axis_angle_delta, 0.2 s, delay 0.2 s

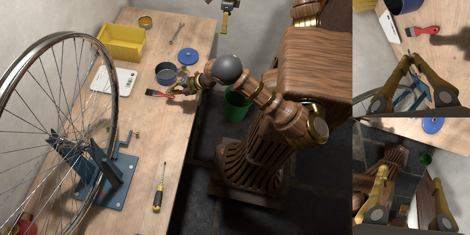R 366 -228 1224, -3 0 -100, 0 -100 0, 100. L 551 12 991, 78 1 -62, -62 1 -78, 4. Camera 339 690 1998, 14 -47 -87, -97 -24 -3

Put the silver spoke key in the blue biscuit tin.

right position: 0.0 0.0 0.0
left position: 4.5 -8.6 0.8; rotation: 0.01 0.84 -0.54 14.6; gripper: 0.0
